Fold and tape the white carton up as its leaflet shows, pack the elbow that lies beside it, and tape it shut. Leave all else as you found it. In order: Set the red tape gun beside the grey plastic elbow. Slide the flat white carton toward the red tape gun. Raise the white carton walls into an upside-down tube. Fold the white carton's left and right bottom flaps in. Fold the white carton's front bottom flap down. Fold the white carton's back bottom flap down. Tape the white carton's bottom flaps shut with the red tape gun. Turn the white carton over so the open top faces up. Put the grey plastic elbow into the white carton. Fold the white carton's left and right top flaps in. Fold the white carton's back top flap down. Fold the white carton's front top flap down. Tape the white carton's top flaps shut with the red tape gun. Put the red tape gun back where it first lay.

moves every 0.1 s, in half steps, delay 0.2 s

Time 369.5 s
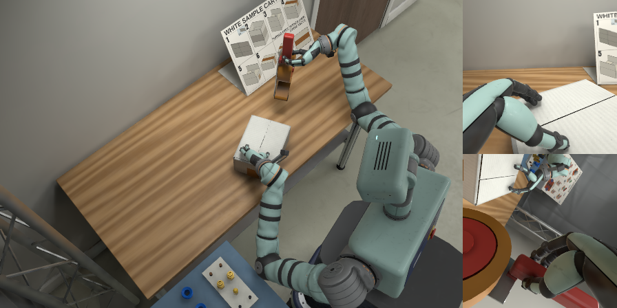C560 R543776506409526533464493407016t513521605i525548605m505552606e614816471 L515826440521574564591509460065t518498606i517419606m505420605e522836338

R500496500 L503508505 B499500501
R505496505502502500500t503529489i491483492 L503508509498502498500 B497499504
R509496507502504500500 L504508515498504498500 B496498507
R512496512500506500500 L505508521498506500500 B494498510
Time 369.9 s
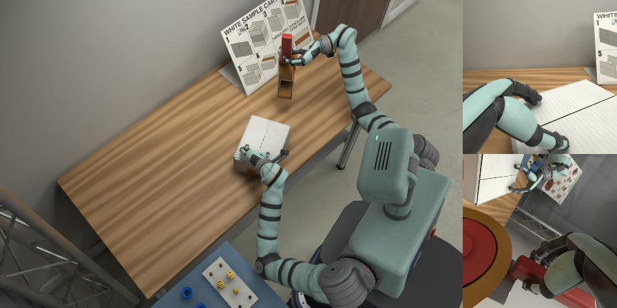C560 R542776506409526533464493407016t513521605i525548605m505552606e614816471 L515826440521574564591509460066t518498606i517419606m505420605e522836338

R513496518500506500500t503530488 L504508525498506500500 B493497513
R517496519500506498500 L506508529498506498500 B491497515
R521498523500506498500 L505508533498508498500 B490496517
R521496523502508500500t501529488 L507508535500508500500 B489496519
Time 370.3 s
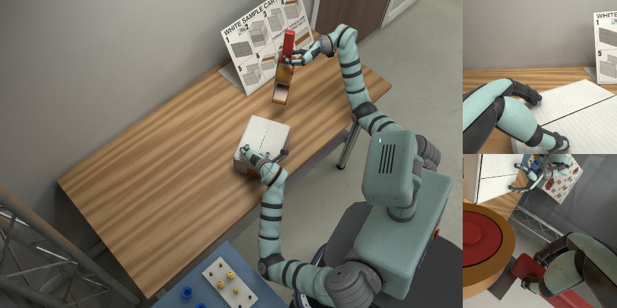C560 R543776507409525534464493407016t515521605i520550605m504550605e614815470 L515826440521574564591509460066t518498606i517419606m505420605e524834337

R522496526502510500500 L506508539500510500500 B488496521
R524496526500508500500 L506508541498510500500 B487495521
R524496528500508500500e503496505 L506508541498510500500 B487495522
R524496530500510500500 L508508542498510498500 B487495523
